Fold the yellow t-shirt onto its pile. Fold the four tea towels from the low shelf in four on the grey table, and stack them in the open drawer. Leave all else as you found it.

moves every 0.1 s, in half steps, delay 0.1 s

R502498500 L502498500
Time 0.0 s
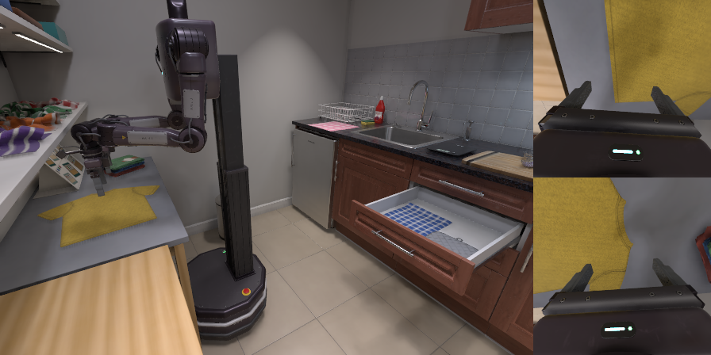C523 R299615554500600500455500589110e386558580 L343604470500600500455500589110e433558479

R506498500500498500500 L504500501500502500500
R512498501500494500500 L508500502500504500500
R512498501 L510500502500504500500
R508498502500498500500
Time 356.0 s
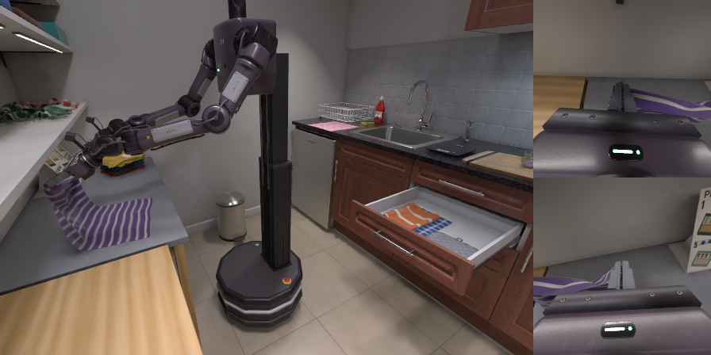C523 R295584504419546465462503592002e401543589 L323585437417546468462496592002e456540474

R481518493500502502500 L480520489
R487512495 L487512493
R493506496 L493506496
R498502500
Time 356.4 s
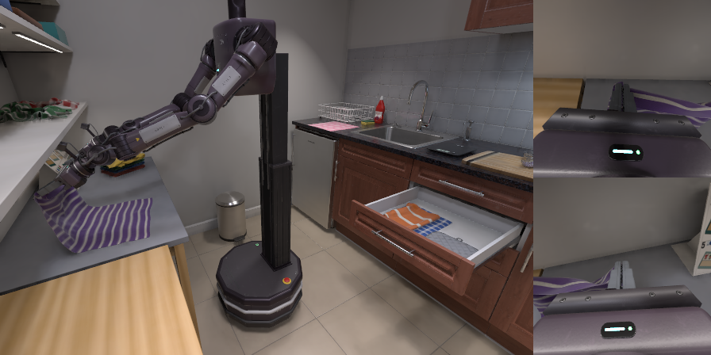C523 R290590502418545465462504593002e398540582 L317590434417545468463496593002e445532475

R502498500 L505496503
hold
hold
hold
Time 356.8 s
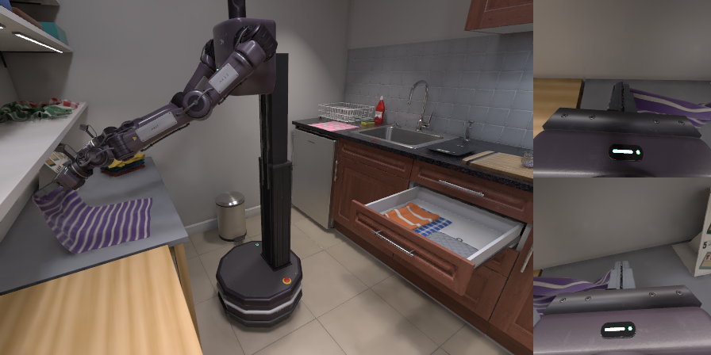C523 R289590501418545465462504593002e398539581 L316591434417546468463496593002e442529475

hold
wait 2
R509500504 L514498503
R515504506 L519502507
R522510510500502498500 L527508509500500498500
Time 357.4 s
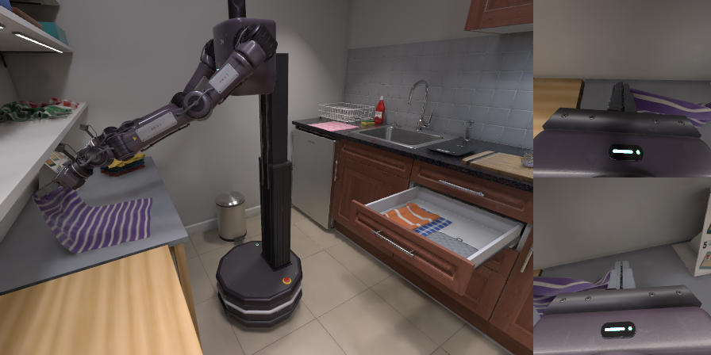C523 R289590501418545465462504593002e398539581 L316591434417546468463496593002e443530475

R526512511 L530512512
R533518515503500497500 L536518511501502496500
R539522516503500497500 L540520514501502496500
R546526516501502494500e515514520 L545524518501502494500
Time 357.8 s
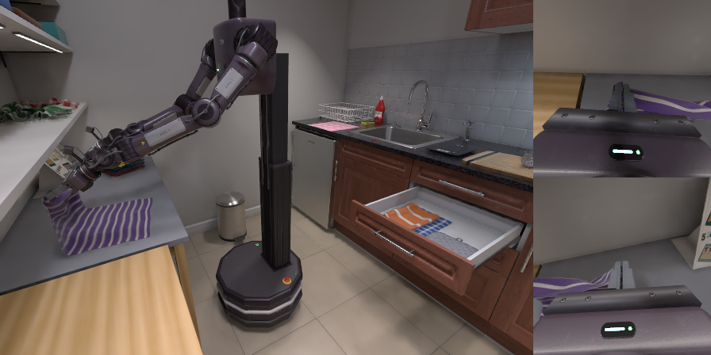C523 R295594504419547466463503593002e401542585 L322594436418548469463496593002e450537475

R549530517501502494500e517514521 L549530519501502494500
R551530519501500494500e520514519 L549532519501502494500
R551532519501500494500 L549532517501502494500
R548532521501502494500 L547532518501502494500
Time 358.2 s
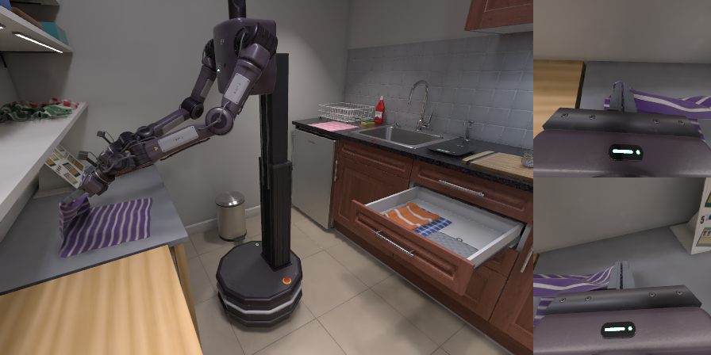C523 R305601508421551467464504593002e406547591 L332601440420552471464497593002e461544475

R549534519503502495500 L547534518503502495500
R547534516503502495500 L547534518503502495500
R547534518501500494500 L547534516501502494500
R549534519501500494500 L547534516501500494500
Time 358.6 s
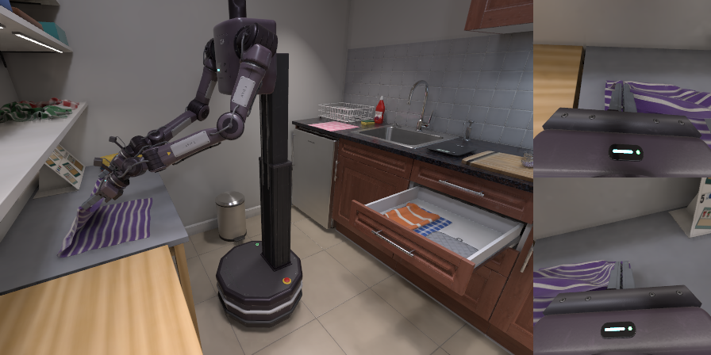C523 R316609512423556469465503594002e412550595 L342609444421556473465496594002e469548476

R549534519501500494500 L547534518501500494500e527508499
R547534518503500495500 L547536518501500494500
R547536518503500495500 L546536516502502492500
R547536516502500492500 L545536518504502493500
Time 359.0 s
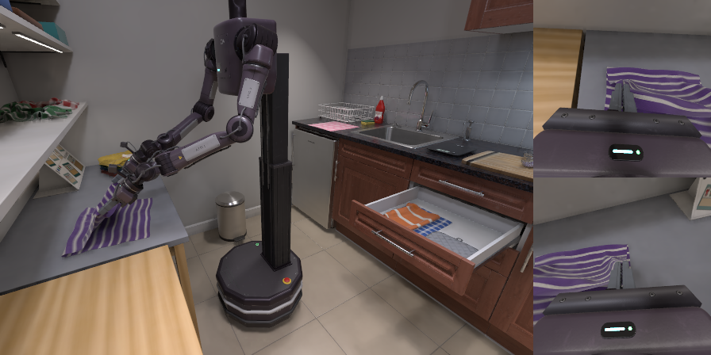C523 R326617516426560470465503594002e417552599 L352617447424560474465497594002e477551477

R547536516502502492500 L545536518503500495500
R545536518501502494500 L546536516501500494500
R547538518501500494500 L546536516501502494500
R547538518504500493500e512504509 L546536516502502492500
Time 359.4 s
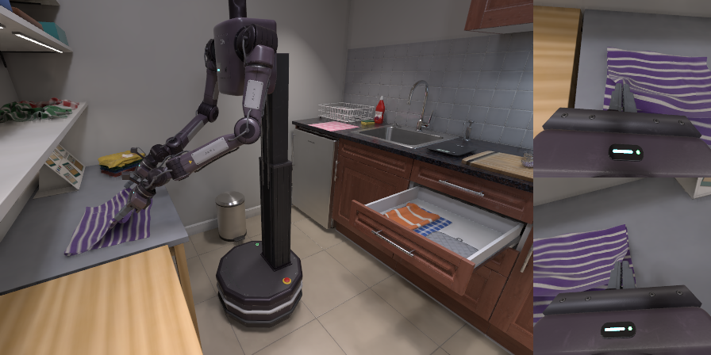C523 R336625519429564471466504594002e423553602 L362626451427564475465496594002e484553478

R545538518504500493500e511502507 L543536517502500492500
R542536515501500494500 L539534516501500494500
R536532513501500496500 L536532513501500496500
R530526512501500496500 L531526510501500496500
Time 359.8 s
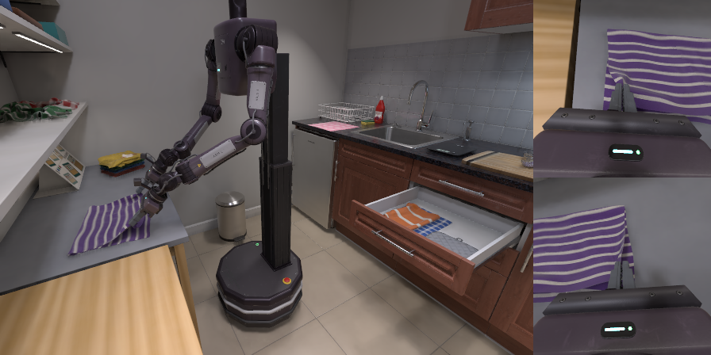C523 R346634523432568472466504594002e426554604 L371634455431568477466497594002e489554480

R527520509501500496500 L527520509501502496500
R519514507501500496500 L519514507
R513510505 L511510505500500498500
R508506502 L507504504
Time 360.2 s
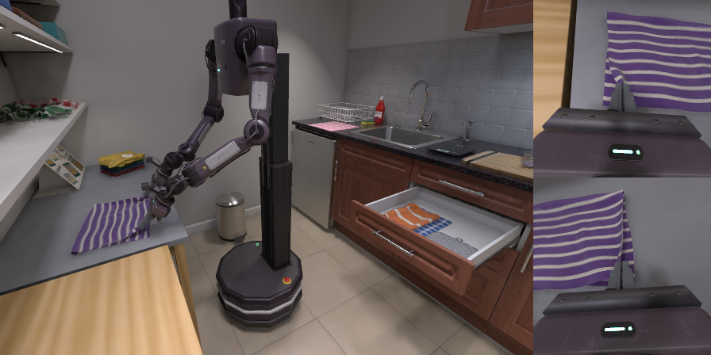C523 R351639525434570473466504594002e429555605 L377639457432570478466497594002e491554480

hold
hold
hold
R500496506500500500510 L503498497500500500510
R498496510500500500521 L504496493500500500521
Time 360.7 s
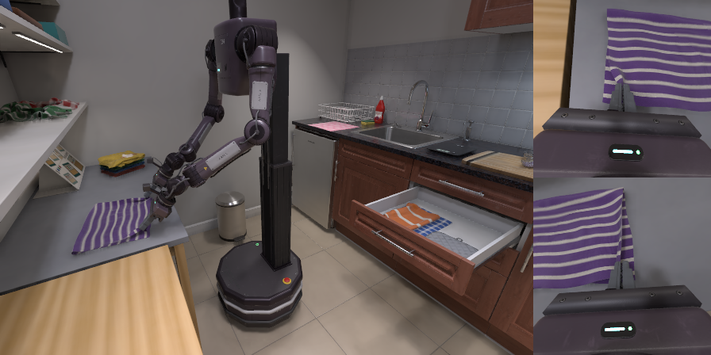C523 R352640525434570473466504594002e429555604 L377640457433570478466497594002e491554481

R497498512 L504496491
R497496512500500500532 L504496491500500500532
R497496512 L504496491
R498496510500500500520 L506496493500500500521
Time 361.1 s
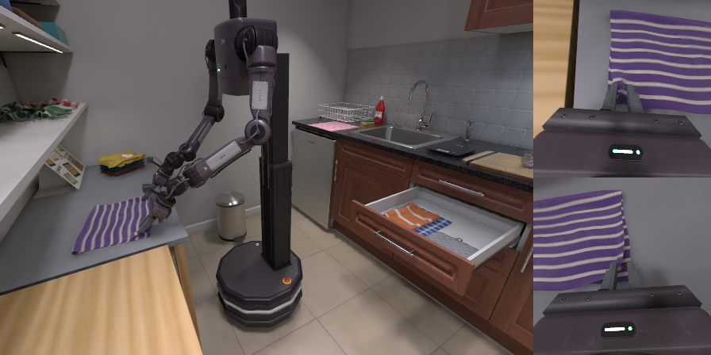C523 R351639527434571473466504594025e429554606 L378639455433571478466497594025e492554480

R499496510 L506496493
R499492510 L506492493
R504470509 L507472496
R509448506 L510448502
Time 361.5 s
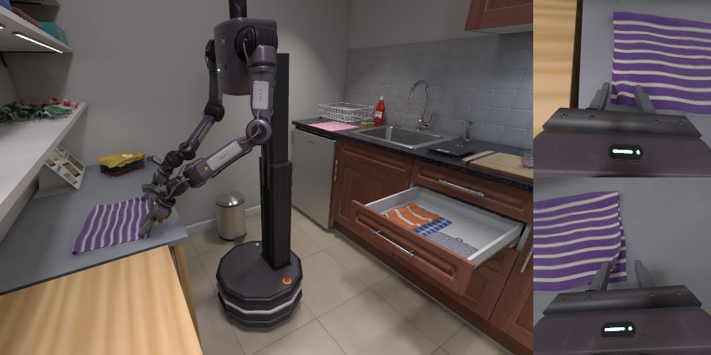C523 R351639529434571473466504594045e429554608 L379639453433571478466497594046e493554479

R513438507 L511436507
R513442507e500492531 L513442507
R507464504e496496517 L507464504
hold
